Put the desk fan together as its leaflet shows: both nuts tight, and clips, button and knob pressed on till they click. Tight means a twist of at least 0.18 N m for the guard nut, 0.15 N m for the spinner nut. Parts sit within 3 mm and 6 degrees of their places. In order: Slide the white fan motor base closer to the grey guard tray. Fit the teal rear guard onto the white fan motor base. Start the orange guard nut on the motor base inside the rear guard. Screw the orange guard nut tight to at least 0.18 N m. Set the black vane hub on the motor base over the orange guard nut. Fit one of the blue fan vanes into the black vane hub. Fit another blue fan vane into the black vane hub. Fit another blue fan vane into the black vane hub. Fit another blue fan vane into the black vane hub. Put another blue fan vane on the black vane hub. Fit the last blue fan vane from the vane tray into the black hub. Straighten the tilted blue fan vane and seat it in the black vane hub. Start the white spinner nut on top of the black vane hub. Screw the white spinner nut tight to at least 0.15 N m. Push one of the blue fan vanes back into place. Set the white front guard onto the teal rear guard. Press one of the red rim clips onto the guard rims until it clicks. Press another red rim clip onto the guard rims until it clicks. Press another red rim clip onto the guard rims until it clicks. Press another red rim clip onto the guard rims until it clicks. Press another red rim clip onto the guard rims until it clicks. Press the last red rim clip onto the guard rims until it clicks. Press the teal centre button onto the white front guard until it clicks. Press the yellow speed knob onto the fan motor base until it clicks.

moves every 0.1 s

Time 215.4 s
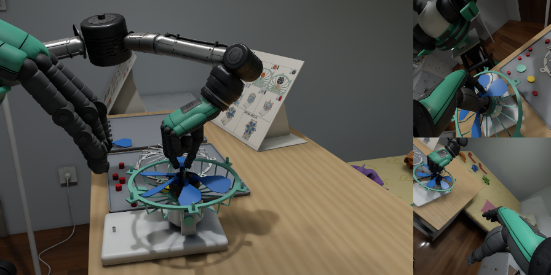C519 R463528318500600500591500540096t515488623i521606624m504606625r487607622l472604602e395526252 L489573418496600504598503520000t516464625i517443626m507456567r490459560l479460555e447519459

hold
L500501500
L500501500
L500502500
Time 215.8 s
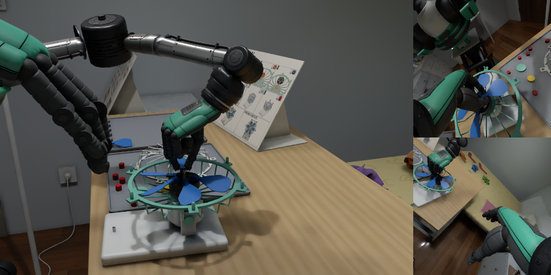C519 R463528318500600500591500540096t515488623i521606624m504606625r487607622l472604602e395526252 L489573418496600504598503520000t516464625i517443626m507456567r490459560l479460555e447519459

L500502500
L500502500
L500503500
L500504500
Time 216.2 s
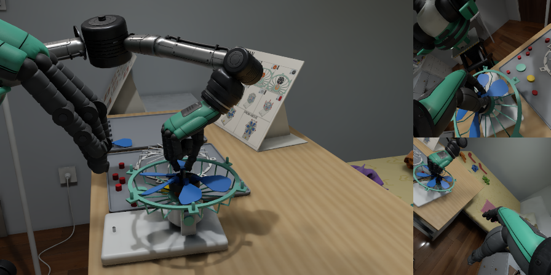C519 R463528318500600500591500540096t515488623i521606624m504606625r487607622l472604602e395526252 L489574418496600504598503520000t516464625i517443626m507456567r490459560l479460555e447520459

L500499499t500494498i500506498
hold
Lr500500499
Ll500500499
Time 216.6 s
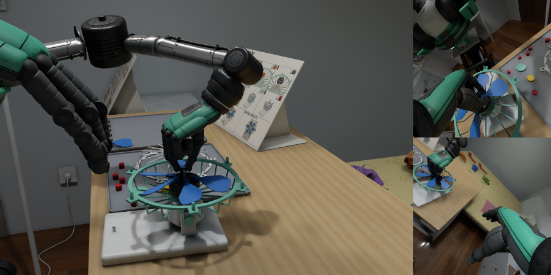C519 R463528318500600500591500540096t515488623i521606624m504606625r487607622l472604602e395526252 L489574418496600504598503520000t516464625i516443626m507456567r490459560l479460555e447520459

hold
hold
Lt500495499i501505499
L499501500r500500501l501500501
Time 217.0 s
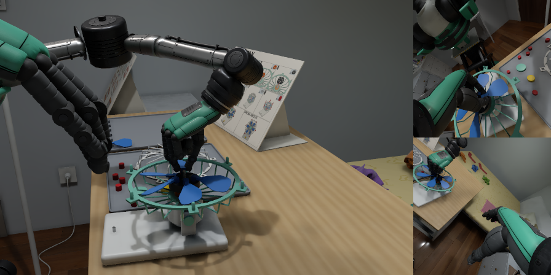C519 R463528318500600500591500540096t515488623i521606624m504606625r487607622l472604602e395526252 L489574418496600504598503520000t516464625i516443626m507456567r490459559l478460554e447520459

L499501500499500500500
L500502500m500501501
L500502500
L500502499t499494498
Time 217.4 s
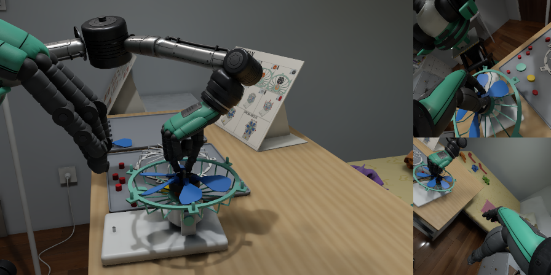C519 R463528318500600500591500540096t515488623i521606624m504606625r487607622l472604602e395526252 L488575418496600503598503520000t516465625i516444626m507456568r490459560l479460555e447520460

L500502499t499493498i501506498m500500499
Li501507497r500499499l500500499
Lt499492497m500499498r500499498l500499499
L500500499m500499498l500499498
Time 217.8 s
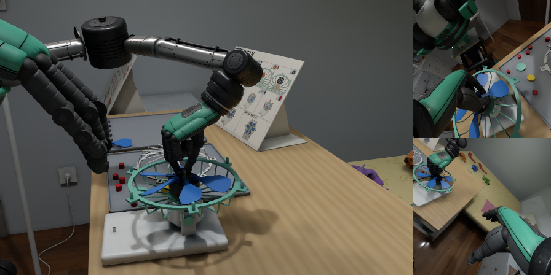C519 R463528318500600500591500540096t515488623i521606624m504606625r487607622l472604602e395526252 L489575418496600503598503520000t516464625i516444626m507456567r490458560l478460554e447520460

Lr500500498
hold
hold
hold
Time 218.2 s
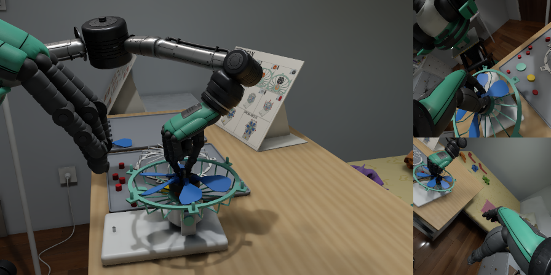C519 R463528318500600500591500540096t515488623i521606624m504606625r487607622l472604602e395526252 L489575418496600503598503520000t516464624i516444626m507455566r490458558l478459553e447520460

hold
Lt499496499i500504499
Lt500500501i500501500
Lt500501500i500499500
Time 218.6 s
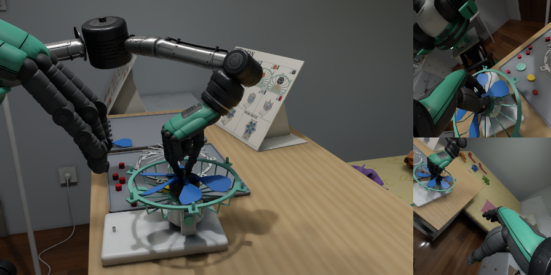C519 R463528318500600500591500540096t515488623i521606624m504606625r487607622l472604602e395526252 L489575418496600503598503520001t516465625i516443626m507455565r490458558l478459553e447520460

Lt500501500i500498500
Lt500502499i500498499
Li500498500
hold
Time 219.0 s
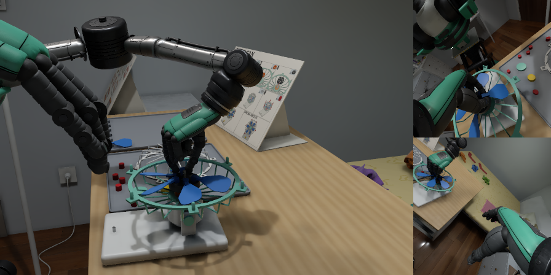C519 R463528317500600500591500540096t515488623i521606624m504606625r487607622l472604602e395526252 L489575417496600503598503520004t516467624i516441625m507455565r490458558l478459553e447520460

hold
L500494500
L499485500500499500500
L496478506500494500500t499501501i499498500m500501503r500500502l500501502
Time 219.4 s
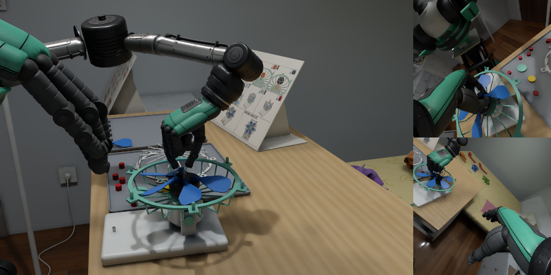C519 R463528317500600500591500540096t515488623i521606624m504606625r487607622l472604602e395526252 L488571417496600503598503521004t516467624i516440626m507455565r490458558l478459553e447519460

L489476517500487500500m500502504l501502503
L481484532500482499500t499501500m500500503r500501506l501502503
L474497545499479499500m500500502l501502503e464499555
L469507552499478500500m499500502r500501505l500500502e455503557
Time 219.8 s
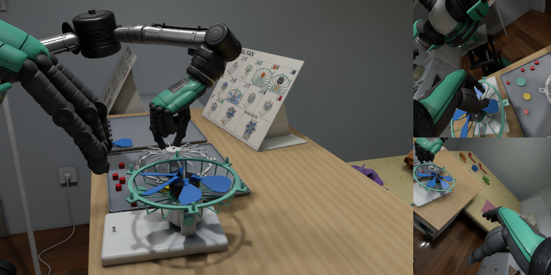C519 R463528318500600500591500540096t515488623i521606624m504606625r487607622l472604602e395526252 L480567432497600501589502546006t515468624i515438626m507456569r490459563l479462557e437517476

L467510554499477500500m499500502r500500502l500500502e450506553
L467510553500477500500m500500502r500500502
L467510553500478500500m500500502l500500502
L467510554500478500500m500500502
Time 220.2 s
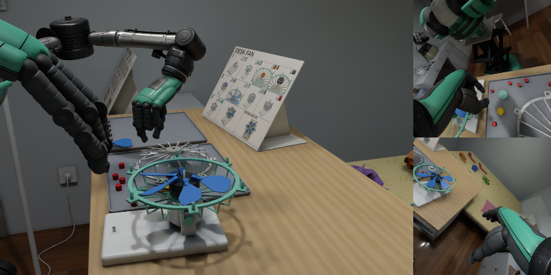C519 R463528318500600501591500540096t515488623i521606624m504606625r487607622l472604602e395526252 L467571454498600500570502572006t515468624i515438626m506457572r490459566l478461559e415522497

L467510554500478500500m500500502
L467510554500478500500m500500502
L468509553500478500500
L468510553501478500500
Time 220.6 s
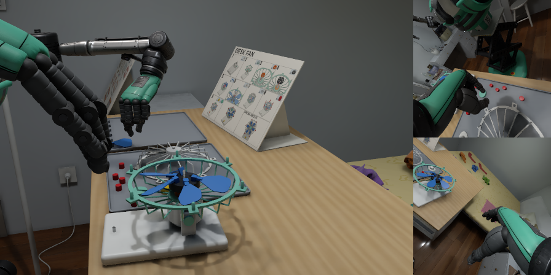C519 R463528318500600500591500540096t515488623i521606624m504606625r487607622l472604602e395526252 L454575477498600498543502590006t515468624i515438626m506457574r490459566l478461559e391530506

L468510553501478500500
L467510553501478500500e453519497
L467510553501478500500
L467510553501479500500
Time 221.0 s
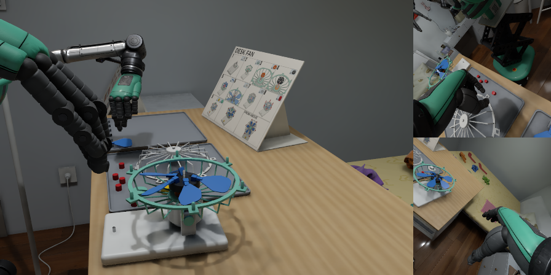C519 R463528318500600500591500540096t515488623i521606624m504606625r487607622l472604602e395526252 L442579496499600498516502599006t515468624i515438626m506457574r490459566l478461559e370538506

L467510553501479500500
L469509552501479500500
L470509550501479500500
L474508543501482500500
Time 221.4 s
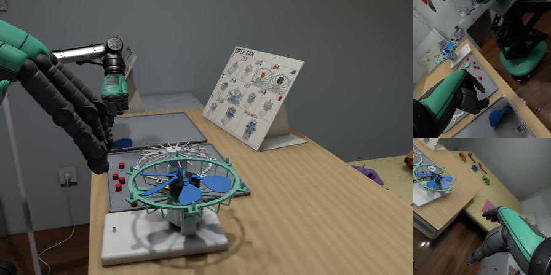C519 R463528318500600500591500540096t515488623i521606624m504606625r487607622l472604602e395526252 L428584521500600499482501598006t515468624i515438626m506457574r490459566l478461559e359541504

L481506532501487500500
L489503519501493500500
L496501508501497500500
hold
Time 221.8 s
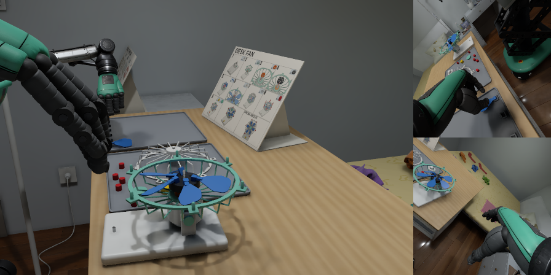C519 R463528318500600500591500540096t515488623i521606624m504606625r487607622l472604602e395526252 L424586528500600499472501596006t515468624i515438626m506457574r490459566l478461559e356541503

hold
hold
L501509499
L501519498
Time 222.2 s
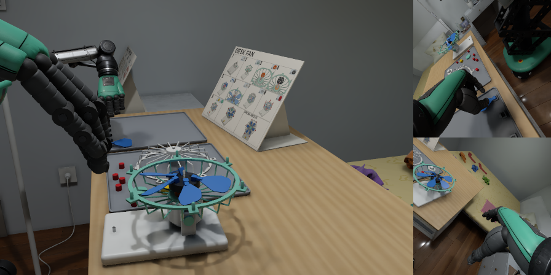C519 R463528318500600500591500540096t515488623i521606624m504606625r487607622l472604602e395526252 L424588527500600500472500596006t515468624i515438626m506457574r490459566l478461559e356541503

L501525497
L501526497
L501523498
L501517499
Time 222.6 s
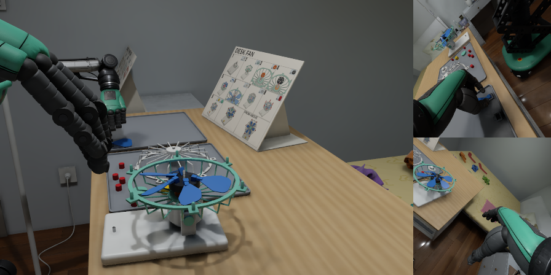C519 R463528318500600500591500540096t515488623i521606624m504606625r487607622l472604602e395526252 L424598526500600500472500596006t515468624i515438626m506457574r490459566l478461559e356542503

L500514500
L500512500
L500507500
hold
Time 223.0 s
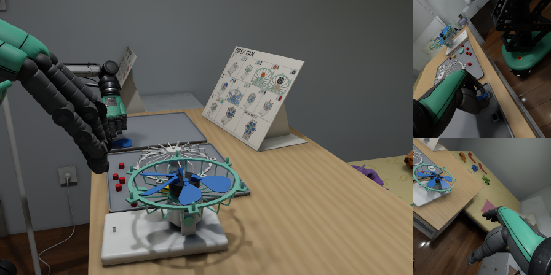C519 R463528318500600500591500540096t515488623i521606624m504606625r487607622l472604602e395526252 L424602526500600500472500596006t515468624i515438626m506457574r490459566l478461559e357542503

hold
Lt500498500i501504499
Lt500496501i501506500
Lt500496500
Lt499496500i500505500
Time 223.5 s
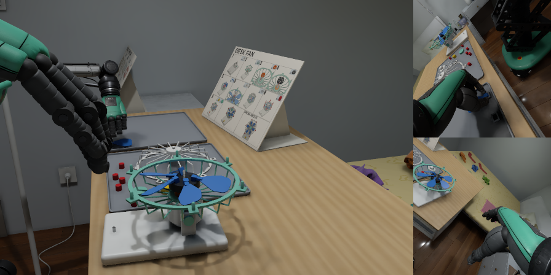C519 R463528318500600500591500540096t515488623i521606624m504606625r487607622l472604602e395526252 L424602526500600500472500596001t515465625i516442626m506457574r490459566l478461559e357542503

Lt500494500i500501500
Lt500496499i501505498
Lt501493498i502509497m500500497r500500497l501499498
Lt501494497
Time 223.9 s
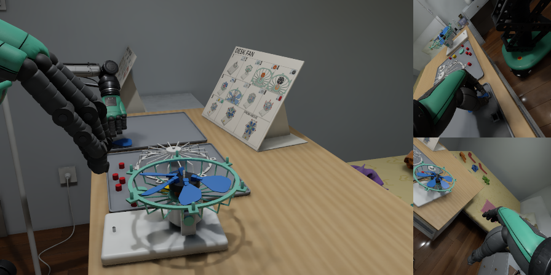C519 R463528318500600500591500540096t515488623i521606624m504606625r487607622l472604602e395526252 L424602526500600500472500596000t515464625i516443626m506457573r490459565l479461558e357542503

Lt500492497i501510497m500500497r500500497l501499497
Lm500500497r500500497
Lt500492498m500500497r500500497l500500498
hold
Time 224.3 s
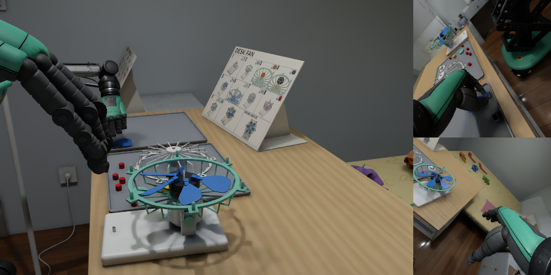C519 R463528318500600500591500540096t515488623i521606624m504606625r487607622l472604602e395526252 L424602526500600500472500596000t515464625i516444626m506457569r490459561l479460555e357542503

Lt501492498m500500497r500500497l500500498
hold
L500498500
L500495500m500499498r500499498l500499498
L502488496
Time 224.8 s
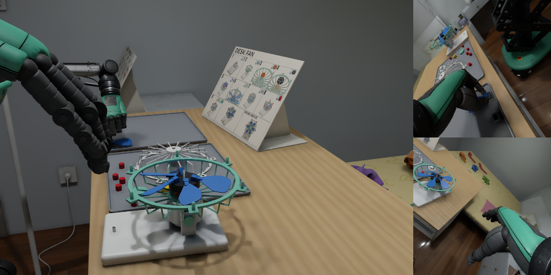C519 R463528318500600500591500540096t515488623i521606624m504606625r487607622l472604602e395526252 L424602526500600500472500596000t515464625i516444626m507456567r490459559l479460554e357542503

L506482489500499500500
L516480475500497499500
L525481461500495499500
L531481452500494499500
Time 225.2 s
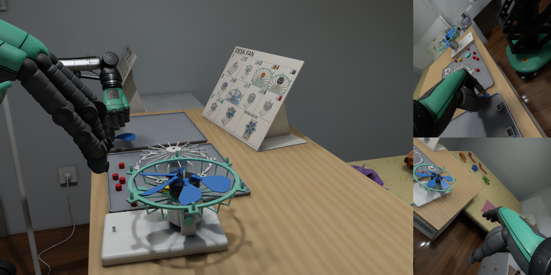C519 R463528318500600500591500540096t515488623i521606624m504606625r487607622l472604602e395526252 L429595519501600500470500595000t515464625i516444626m507455565r490459557l478459552e355542502

L532481449499494499500e501502500
L533481448499494498500e504503501
L533481448499494498500e508500503
L533481448500494498500e513496505
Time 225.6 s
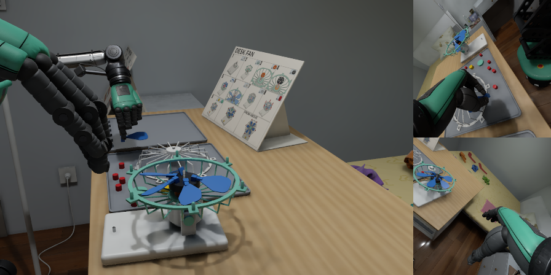C519 R463528318500600500591500540096t515488623i521606624m504606625r487607622l472604602e395526252 L444586495503600500461501592000t515464625i516444626m507455565r490459557l478459552e356542503

L533482449500494498500e517496506
L533481448499494498500
L533481448499494498500
L533481448499494498500
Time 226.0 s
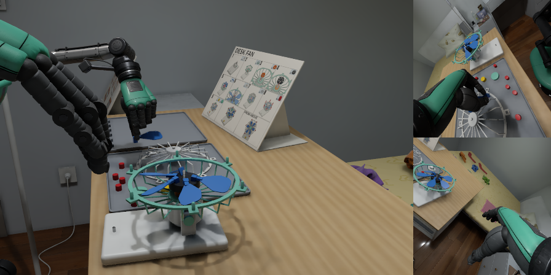C519 R463528318500600500591500540096t515488623i521606624m504606625r487607622l472604602e395526252 L457578474504600500453502588000t515464625i516444626m507455565r490459557l478459552e365539505

L533481448499494498500
L533481448500494498500
L533481448500494498500
L533481448500494498500
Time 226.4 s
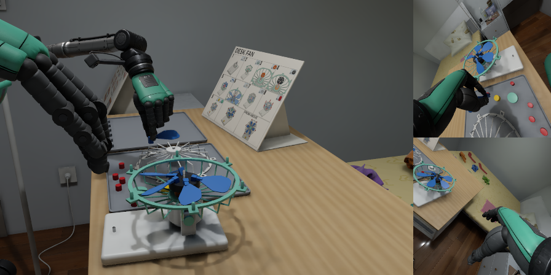C519 R463528318500600500591500540096t515488623i521606624m504606625r487607622l472604602e395526252 L470570452505600500446503584000t515464625i516444626m507455565r490459557l478459552e382532507

L534480449500494498500
L534480449500494498500
Re500500499 L534481448500494498500e552478485
L534482447500494498500e552476481
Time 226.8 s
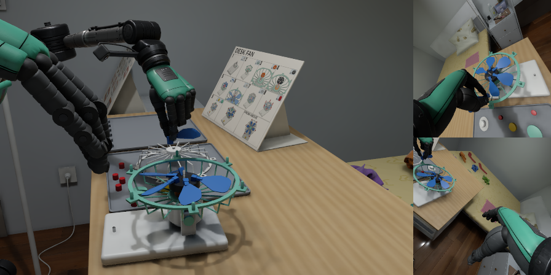C519 R463528318500600500591500540096t515488623i521606624m504606625r487607622l472604602e395526252 L484562431507600501440503580000t515464625i516444626m507455565r490459557l478459552e403524503

L532487450500494498500e547478476
L523509464500493498500e533489482
L513529480500494498500
L505533493500496498500
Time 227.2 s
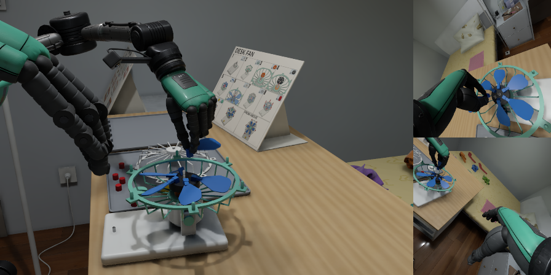C519 R463528317500600500591500540096t515488623i521606624m504606625r487607622l472604602e396526252 L493565415508600502433503574000t515464625i516444626m507455565r490459557l478459552e418519495

L502525499
L500514500t502491497i501507498m500500499r499499500
hold
L500500500
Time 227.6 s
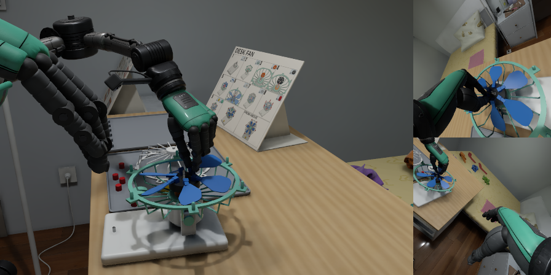C519 R463528318500600500591500540096t515488623i521606624m504606625r487607622l472604602e396526252 L494572415509600502432504573000t516464624i516444626m507455565r490458557l478459552e418521495

hold
hold
hold
L500500500500500499500
L500501501501500498500
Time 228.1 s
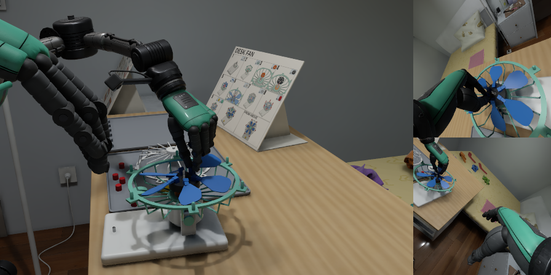C519 R463528318500600500591500540096t515488623i521606624m504606625r487607622l472604602e396526252 L494572415510599502432505573000t516464624i516443626m507455564r490458557l478459552e418521495

L500502501501501498500
L500502501
L500502500
L500502500t500492498i501509497
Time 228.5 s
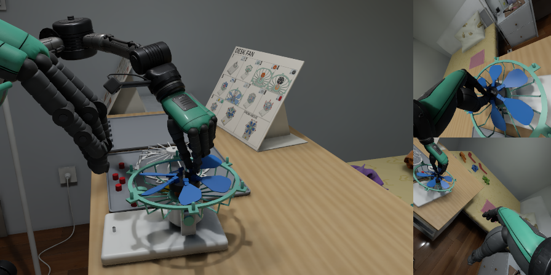C519 R463528318500600500591500540096t515488623i521606624m504606625r487607622l472604602e396526252 L494573415512599503433505574000t516464624i516443626m507455564r490458557l478459552e418521495

hold
L500502500
hold
L500503500
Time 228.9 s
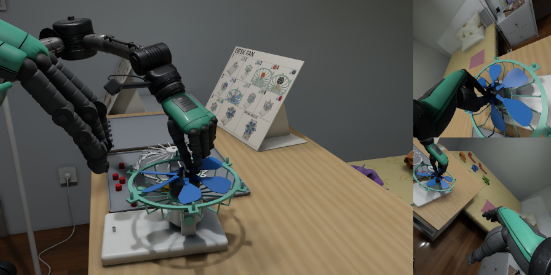C519 R463528318500600500591500540096t515488623i521606624m504606625r487607622l472604602e396526252 L494573415512599503433506574000t515464625i516444626m507455564r490458557l478459552e418522495

L500500500
hold
hold
hold
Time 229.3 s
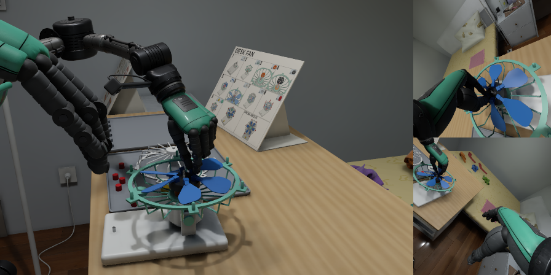C519 R463528318500600500591500540096t515488623i521606624m504606625r487607622l472604602e396526252 L494573415511599503433505574000t515464625i516444626m507455564r490458557l478459552e418522495

hold
hold
L500498500
L500496500
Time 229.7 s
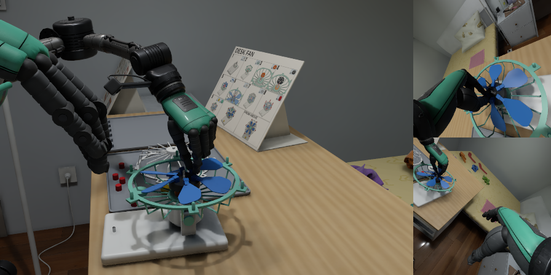C519 R463528318500600500591500540096t515488623i521606624m504606625r487607622l472604602e396526252 L494573415511599503433505574000t515464625i516444626m507455564r490458557l478459552e418522495

hold
hold
hold
L500499500502500501500
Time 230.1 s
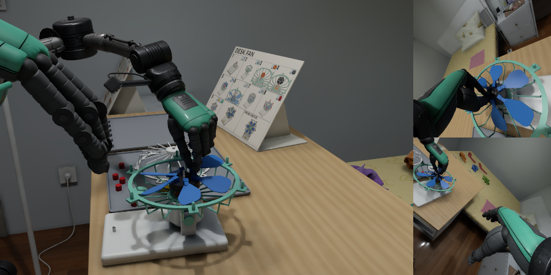C519 R463528318500600500591500540096t515488623i521606624m504606625r487607622l472604602e396526252 L494572415511599503433505574000t515464625i516444626m507455564r490458557l478459552e418521495

L500499499504500503500
L500499498504500503500
L500501499502500502500
hold
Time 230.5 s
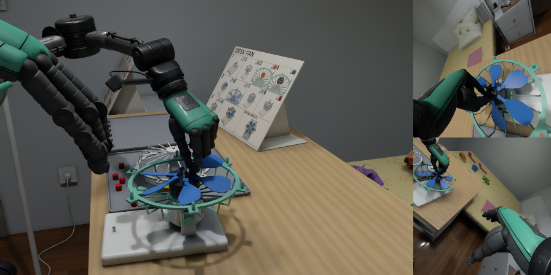C519 R463528317500600500591500540096t515488623i521606624m504606625r487607622l472604602e396526252 L494572415508599508433500574000t515464625i516444626m507455564r490458557l478459552e420520494

L500502500
hold
L500502500
hold
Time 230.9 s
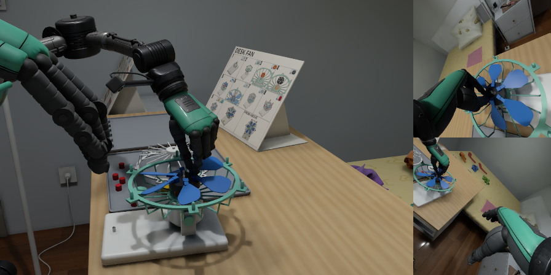C519 R463528318500600500591500540096t515488623i521606624m504606625r487607622l472604602e396526252 L494573415508599508433500574000t515464625i516444626m507455564r490458557l478459552e420520493

L500502501t502491497
L500503500
L500503500
L500503500
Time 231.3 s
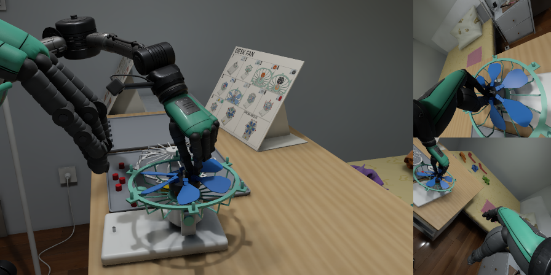C519 R463528318500600500591500540096t515488623i521606624m504606625r487607622l472604602e396526252 L494574415508599508433500574000t515464624i516444626m507455564r490458557l478459552e420521493

L500502500
L500502500
L500502500
hold
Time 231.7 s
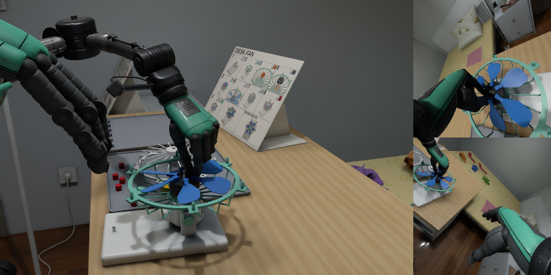C519 R463528318500600500591500540096t515488623i521606624m504606625r487607622l472604602e396526252 L494575415508599508433500574000t515464624i516444626m507455564r490458557l478459552e421521493

L500500500
hold
hold
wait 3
Lt501493498i501506498
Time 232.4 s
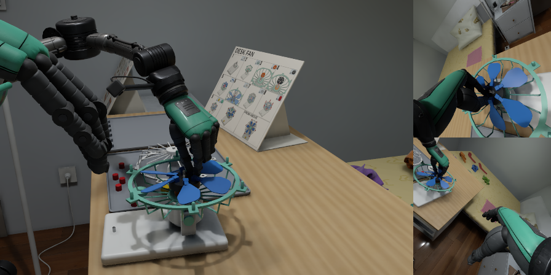C519 R463528318500600500591500540096t515488623i521606624m504606625r487607622l472604602e396526252 L494575415508599508433500574000t515464624i516444626m507455564r490458557l478459552e421521493

Lt500497499i500502499
Lt500501500i500499500
Lt500501500
Lt501502500i500498500
